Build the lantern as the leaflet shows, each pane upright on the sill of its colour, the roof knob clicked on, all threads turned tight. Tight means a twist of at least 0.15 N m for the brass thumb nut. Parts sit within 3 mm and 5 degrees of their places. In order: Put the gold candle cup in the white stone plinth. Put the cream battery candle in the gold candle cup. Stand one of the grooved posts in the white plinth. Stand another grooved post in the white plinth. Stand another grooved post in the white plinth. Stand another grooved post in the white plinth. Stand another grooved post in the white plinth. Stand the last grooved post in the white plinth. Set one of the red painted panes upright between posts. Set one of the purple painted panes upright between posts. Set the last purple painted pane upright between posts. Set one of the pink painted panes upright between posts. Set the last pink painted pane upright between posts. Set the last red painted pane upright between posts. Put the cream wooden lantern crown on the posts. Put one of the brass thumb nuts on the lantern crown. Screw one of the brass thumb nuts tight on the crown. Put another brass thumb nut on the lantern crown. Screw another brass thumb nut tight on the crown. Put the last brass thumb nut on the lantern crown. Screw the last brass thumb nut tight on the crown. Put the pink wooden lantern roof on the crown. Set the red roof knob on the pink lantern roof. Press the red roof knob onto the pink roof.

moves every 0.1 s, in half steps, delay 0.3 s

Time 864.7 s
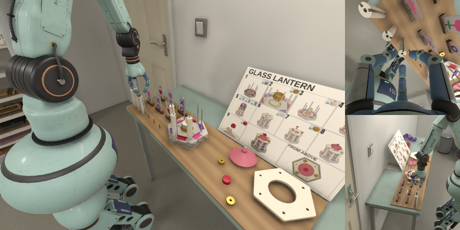C536 R452595434501600499586499450035t500474646i522512646m478513647e438457393

hold
hold
hold
R501514502
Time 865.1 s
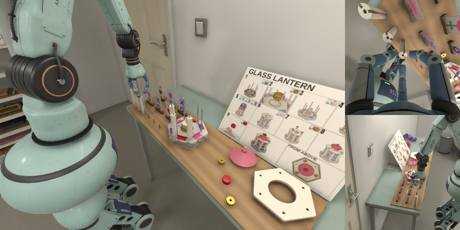C536 R452596434500600500586500450035t500474646i522512646m478513647e438457393

R503526501
R503530501
R500530500t500505500i497498500m504498500
R499526498t500509500
R500522500t500504500i497498500m504498500
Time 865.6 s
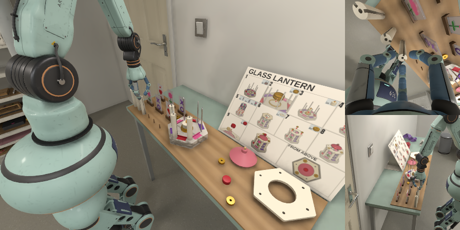C536 R452600435500600500586500450035t500474646i522512646m478513647e440460397

R500512500t500504500i496498500m504498500
R500504500t500503500m504498500
Ri496498500
Ri497499499m503498499
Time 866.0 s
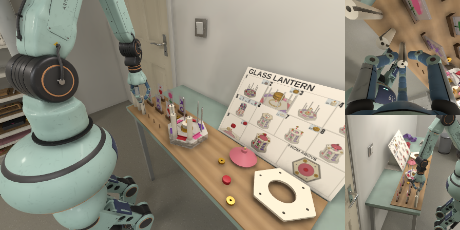C536 R452605435500600500586500450025t500481646i518510646m482510647e442463401

Rt500507497i490494495m510494495
Rt500512494i484491491m517490490
Ri486492492m515491491
Rt500510495i487493493m513492493
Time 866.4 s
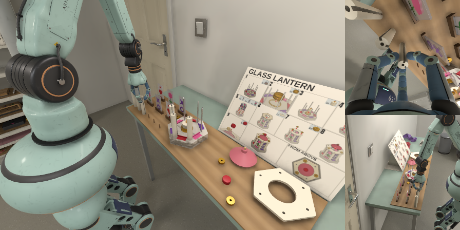C536 R452605435500600500586500450020t500483646i516509646m485509647e442463401

Rt500509496i488493494m512493494
hold
R500496500i488494494
R500480500m511493494
R500460500t500508496i489494494
R500446500
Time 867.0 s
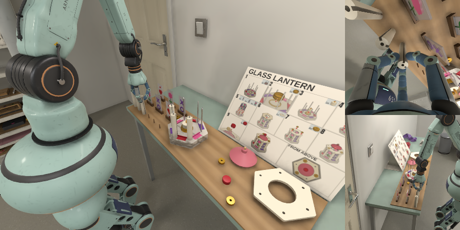C536 R452605435500600500586500450017t500484646i515508646m486508646e442462400

R503440496500496500500
R520444486500480500500
R540450472500460500500
R561452456500438500500
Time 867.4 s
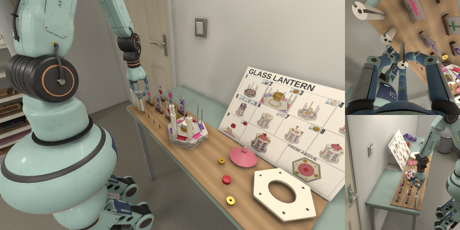C536 R452595435500600500587500450017t500484646i515508645m486508646e438456392

R578452444500422500500
R586456438499414498500
R589460434499410498500
R590460434497408499500
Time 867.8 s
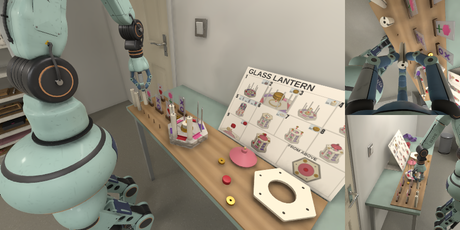C536 R460585429500600501597500477017t500484646i515508645m486508646e437452383

R591462435497406499500
R591466435498406496500
R592468433498406496500
R594468432496406497500
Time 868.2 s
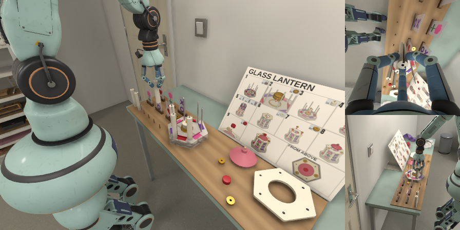C536 R481575413499600501587501550017t500484646i515508645m486508646e438449371

R592470433497408499500
R591472435499408498500
R586476438499414498500
R571482449496426497500
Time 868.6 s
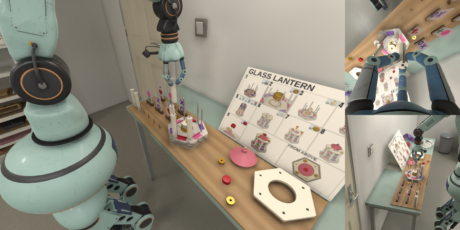C536 R501568398499600501533500594017t500484646i515508645m486508646e443450368

R558486460496440497500
R541494470499458498500
R526500481499474498500
R512502492499488498500
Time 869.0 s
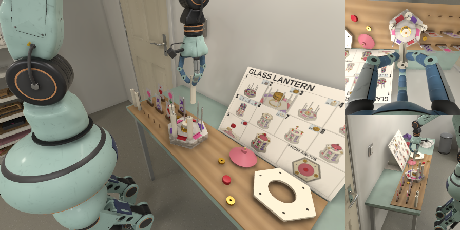C536 R518562386499600500473499596017t500484646i515508645m486508646e450452366

R504500498
hold
hold
hold
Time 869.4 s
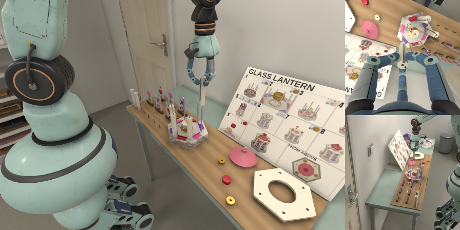C536 R523562383500600500457500590017t500484646i515508645m486508646e452453366

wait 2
R500512500498506501500
R503524501498512501500t500509496m511492494
R503524501
R500518500
hold
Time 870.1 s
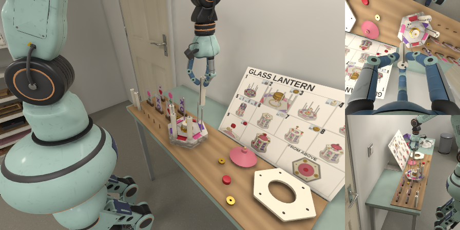C536 R523564383500600500460500592017t500484646i515508645m486508646e453454366

R500502500
hold
hold
hold
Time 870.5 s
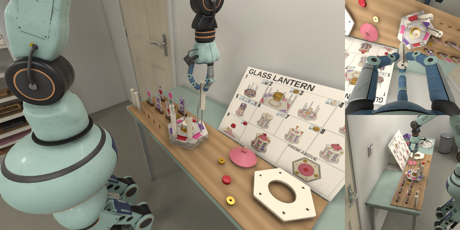C536 R524567383500600499462500593017t500484646i515508645m486508646e454455367

R501502493
R504504489
R503508492
R501512497i490494495m510493494
R498518505
R496524511
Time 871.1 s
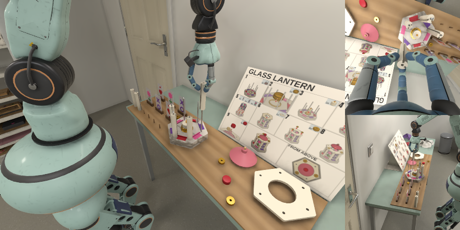C536 R524568382500600500462500593017t500484646i515508645m486508646e455455366

R497532508
R499540503
R500552500
R500558500
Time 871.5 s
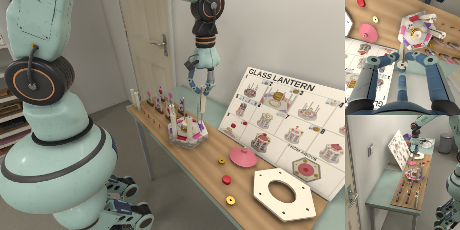C536 R524572383500600499462500593017t500484646i515508645m486507646e458456367

R500560500
R500560500
R500556500
R500548500
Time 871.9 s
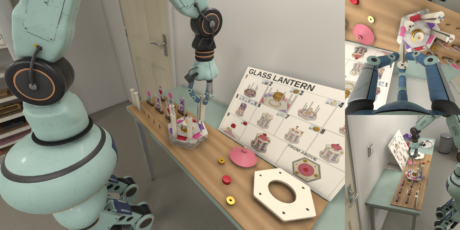C536 R524582383500600499462500593017t500484646i515508645m486507646e463459369

R500536500
R498524501
R500512500
hold
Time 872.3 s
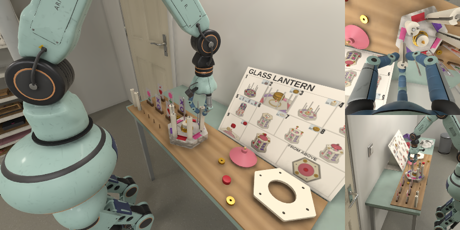C536 R524596383500600499462500593017t500484646i515508645m486508646e471466371

Rt500510495m510493495
hold
hold
R500500500t500505498i495496498m505496498
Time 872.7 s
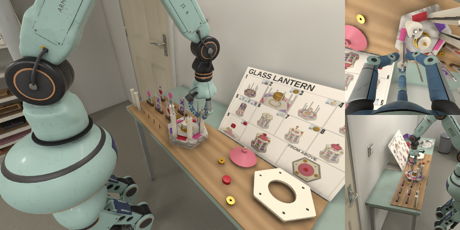C536 R524598383500600499462500593017t500484646i515508645m486508646e471466371

Rt500499500i500499500m501500500
R500500500t500498500i502501500m498501500
Rt500496500i503502500m497502500
R500500500i503502500m497502500
hold
Rt500498500m497501500
R500484500t500498500i501501500m498501500
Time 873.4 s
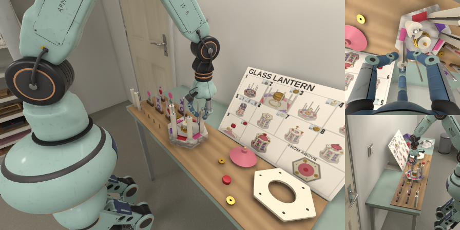C536 R524598383500600499462500593023t500481646i517509646m484509646e471466371

R500462500t500498500m498501500
R500440500m499501500
R498424501t500497501i503502501m497502501
R490424507500496500500
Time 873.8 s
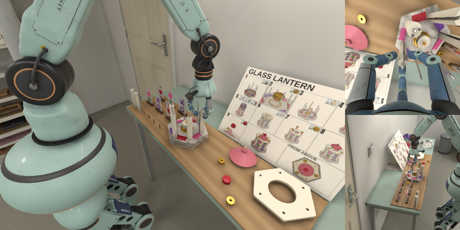C536 R524594383500600500462500593028t500478646i519511646m481511646e469464371

R479438516500488500500m498501500
R455456536500470500500t500499500i501501500
R430472557501452502500
R414484571501444502500
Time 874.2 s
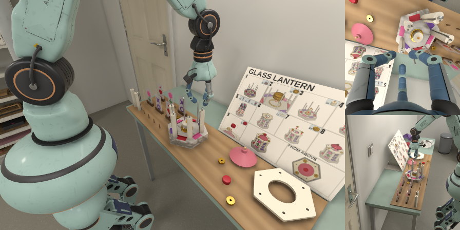C536 R521578385501600500459501591034t500475647i522512647m478512647e458457369

R407496574498440501500
R405504575498438501500
R407510574501438502500
R405514575502438504500
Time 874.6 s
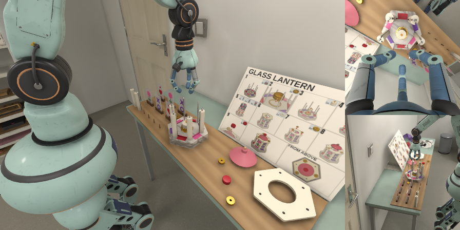C536 R503574399501600499426501567035t500475647i522513647m478512647e446452371

R407518574502440504500
R405522575501438502500
R407524574501438502500
R407526574502440504500
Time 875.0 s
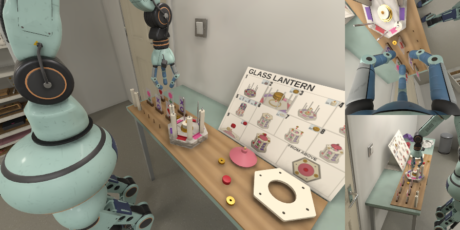C536 R483577415500600499404501527035t500475647i522513647m478512647e440451374

R408530574504440503500
R410536573503442501500
R415540568501446502500
R426542559502452504500
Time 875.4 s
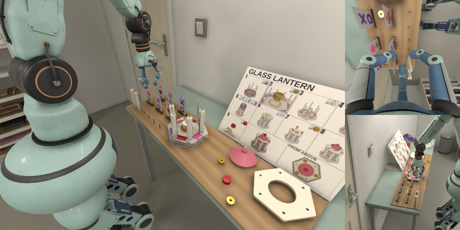C536 R462582431500600499402500480035t500475647i522513647m478512647e437452383

R441542548502462504500
R462538531503476501500
R481532516503486501500
R492520506
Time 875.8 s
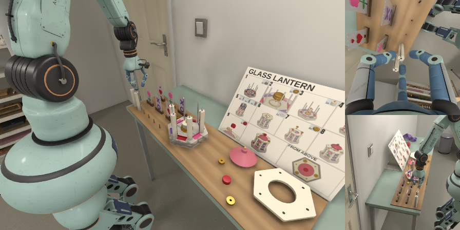C536 R446591444500600499415499447035t500475647i522513647m478512647e435457395

hold
hold
hold
hold
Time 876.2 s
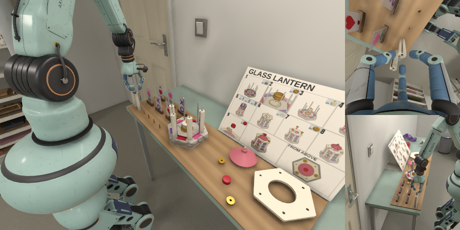C536 R443596446500600500419500442035t500475647i522513647m478512647e435460399

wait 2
R503514501
R504526500
R503532501
R500530500t500505500i496498500m504498500
R500526500
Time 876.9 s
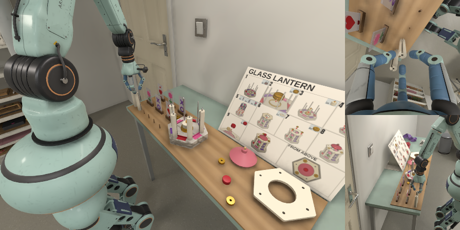C536 R443597446500600500419500442035t500475647i522513647m478512647e435460400

R500522500t500505500i496498500m504498500
R500512500t500505500i496497500m504498500
Ri496497500m504498500
Rt500503499i496498499m504498499
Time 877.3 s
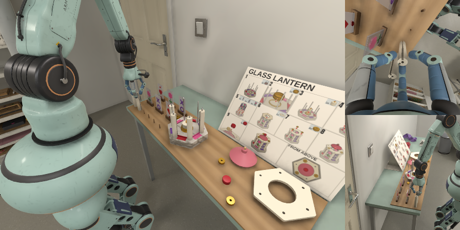C536 R444604446499600500419499442028t500479647i519511647m481511647e437465406

Rt500509496i489494494m511494494
Rt500509496i489494494m511494494
hold
Rt500509496i488493494m512493494
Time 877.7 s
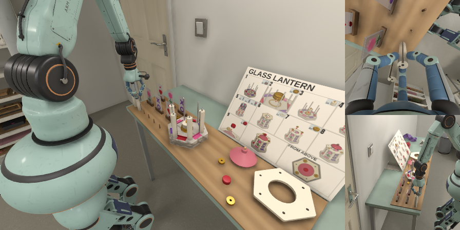C536 R444605446500600500419500442020t500483646i516509647m484509646e437465406

hold
R500498500
R500480500m512494494
R500460500
R499446498
R503440496500504500500
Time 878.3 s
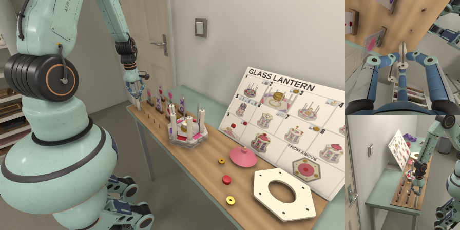C536 R444605446500600500419500442017t500485646i515508646m485508646e437465406

R521442488498518501500
R541446474498536501500
R563448460500558500500t500508497i489494495m511494495
R577448448500576500500
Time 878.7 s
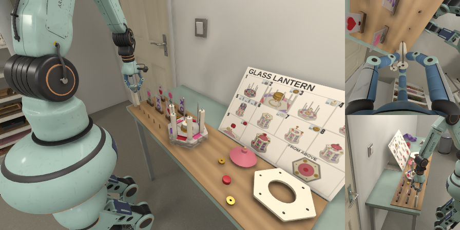C536 R444593445500600500418500443017t500485646i515508646m486508646e435459398

R587450444497582499500
R590454443497584499500t500507496i490494495m510495495
R592456442497588499500t500506497i491495496m509496496
R591458440497588499500t500505497i492496496m508496496
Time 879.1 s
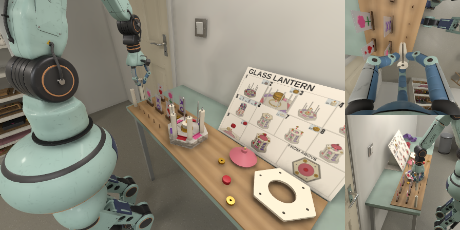C536 R457582437499600501402499481017t500485646i515508646m486508646e436453385

R591462440499588498500
R592464442499588498500
R592466442497586499500t500507498i491495496m509496496
R588470443497584499500t500508497i490494495m510495495
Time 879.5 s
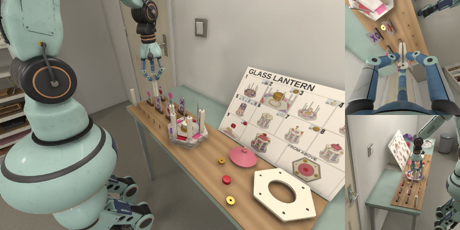C536 R476572424499600500410499545017t500484646i515508646m486508646e437450375

R577476451499572498500
R561482461499558498500t500507496i490495495
R543492473497540499500t500506497i492496496m508496496
R528498485497524499500t500505498
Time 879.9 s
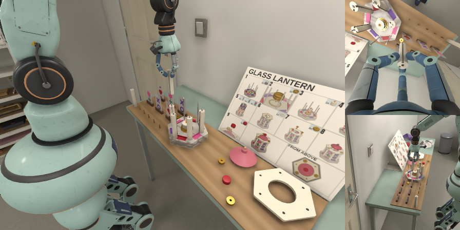C536 R498564410499600500462499593017t500485646i515508646m486508646e441450370

R514500491499512498500t500505498
hold
hold
hold
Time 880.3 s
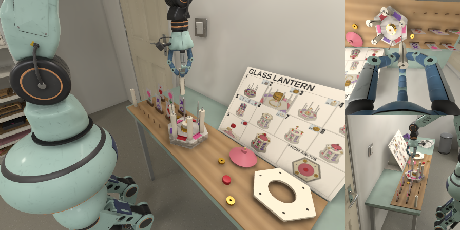C536 R506562405500600500488500599017t500484646i515508646m486508646e443451370

hold
hold
hold
R499514503
R500528504499498503500m507497497
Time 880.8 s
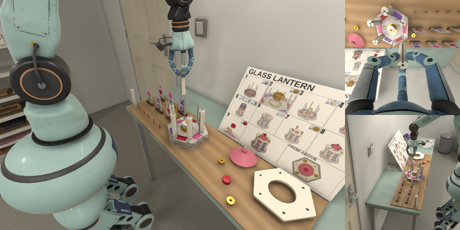C536 R507562405500600500489500599017t500484646i515508646m485508646e443451370

R502526504
R501518502
R499510498
hold
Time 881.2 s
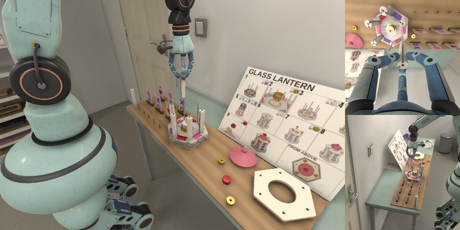C536 R506566406499600499488501599017t500484646i515508646m485508646e445452371

R500500500
hold
hold
R501500493
R501504488
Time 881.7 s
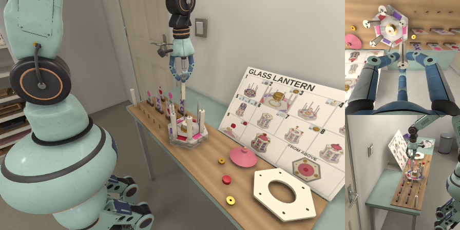C536 R506567405499600499488500599017t500484646i515508646m485508646e446452372

R500508491
R501512497
R500518504
R498524510
R499532507
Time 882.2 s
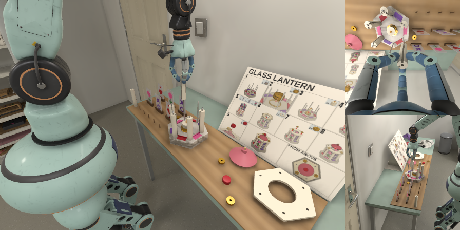C536 R507569404499600500488500599017t500484646i515508646m485508646e447452372

R499540503
R501550502
R501558502
R500562500
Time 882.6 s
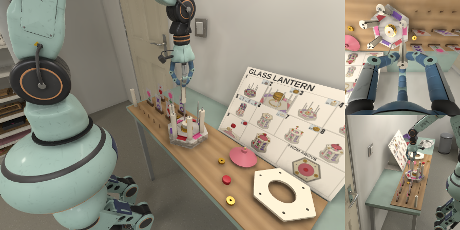C536 R506573405499600499488501599017t500484646i515508646m485508646e450454374

R498560501
R500554500
R500550500
R500536500
